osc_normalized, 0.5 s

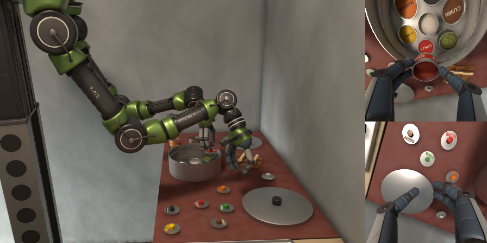R 629 -284 952, 1 0 -100, -38 92 0, 27, tips 0 -23 145, 12 22 147, -12 21 147. L 620 1 935, 13 -11 -98, 65 76 0, 47, tips 0 33 145, 12 -30 147, -12 -32 147. Base. Camera 196 -1204 1448, 23 92 -30, 97 -26 -3

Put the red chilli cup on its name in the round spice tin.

[0.000, 0.000, 0.000, 0.000, 0.000, 0.000, 0.57, 0.000, 0.000, 0.000, 0.000, 0.000, 0.000, 0.000, 0.000, 0.000, -0.021, 0.011, -0.209, 0.000, 0.000, 0.000, 0.50, 0.000, 0.000, 0.000, 0.000, 0.000, 0.000, 0.000, 0.000, 0.000, 0.000, 0.000, 0.000]
